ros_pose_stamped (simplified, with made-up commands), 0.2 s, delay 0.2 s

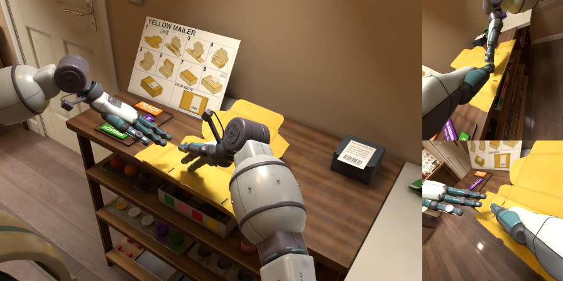R 645 29 916, -67 45 -59, 74 46 -49, 34, tips 72 128 92, 38 175 123, 6 189 126. L 651 231 928, -4 2 -100, -65 76 4, 34, tips 72 -128 91, 38 -174 124, 6 -190 126. Base. Camera 56 -507 1624, 66 47 -59, 59 -81 1
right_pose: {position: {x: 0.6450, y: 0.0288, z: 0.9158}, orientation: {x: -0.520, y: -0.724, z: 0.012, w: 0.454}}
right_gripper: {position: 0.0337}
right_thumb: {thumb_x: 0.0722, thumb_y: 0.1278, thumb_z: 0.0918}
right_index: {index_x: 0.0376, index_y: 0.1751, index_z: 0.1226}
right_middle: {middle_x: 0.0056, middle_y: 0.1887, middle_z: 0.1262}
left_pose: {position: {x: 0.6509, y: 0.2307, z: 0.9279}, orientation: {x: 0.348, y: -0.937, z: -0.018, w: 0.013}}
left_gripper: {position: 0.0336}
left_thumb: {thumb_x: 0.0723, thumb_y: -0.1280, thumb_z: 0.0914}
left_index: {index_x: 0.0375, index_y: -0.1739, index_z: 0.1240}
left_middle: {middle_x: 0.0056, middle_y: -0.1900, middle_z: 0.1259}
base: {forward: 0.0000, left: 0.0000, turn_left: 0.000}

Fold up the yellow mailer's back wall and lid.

right_pose: {position: {x: 0.6498, y: 0.0307, z: 0.9236}, orientation: {x: -0.528, y: -0.709, z: 0.044, w: 0.466}}
right_gripper: {position: 0.0266}
right_thumb: {thumb_x: 0.0720, thumb_y: 0.1278, thumb_z: 0.0919}
right_index: {index_x: 0.0378, index_y: 0.1792, index_z: 0.1175}
right_middle: {middle_x: -0.0147, middle_y: 0.1733, middle_z: 0.1386}
left_pose: {position: {x: 0.7251, y: 0.2894, z: 0.9025}, orientation: {x: 0.250, y: -0.967, z: 0.048, w: -0.010}}
left_gripper: {position: 0.0343}
left_thumb: {thumb_x: 0.0732, thumb_y: -0.1279, thumb_z: 0.0917}
left_index: {index_x: 0.0380, index_y: -0.1770, index_z: 0.1191}
left_middle: {middle_x: 0.0063, middle_y: -0.1922, middle_z: 0.1235}
base: {forward: 0.0000, left: -0.0001, turn_left: 0.000}
